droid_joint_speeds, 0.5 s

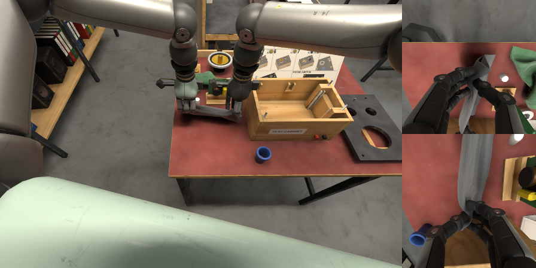R joints 103 6 -111 79 -73 16 151, 569 -5 896, 0 0 -100, 98 21 0, 5, tips 0 -10 144, 23 3 147, 0 13 147, -23 0 145. L joints 110 29 -120 100 -68 13 -11, 538 165 892, 0 1 -100, 99 16 0, 5, tips 0 15 144, 23 1 145, 0 -8 148, -23 -2 145. Torso joints 691. Base. Camera 124 17 1403, 52 12 -85, 23 -97 0

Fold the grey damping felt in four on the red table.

[0.22, -0.05, -0.07, -0.05, 0.00, 0.25, -0.02, 1.00, 0.000, 0.000, 0.000, 0.000, 0.000, 0.000, 0.000, 0.000, 0.000, 0.000, 0.000, 0.000, 0.17, 0.02, 0.06, -0.01, -0.13, 0.17, -0.04, 1.00, 0.000, 0.000, 0.000, 0.000, 0.000, 0.000, 0.000, 0.000, 0.000, 0.000, 0.000, 0.000, -0.001, 0.000, 0.000, 0.000]
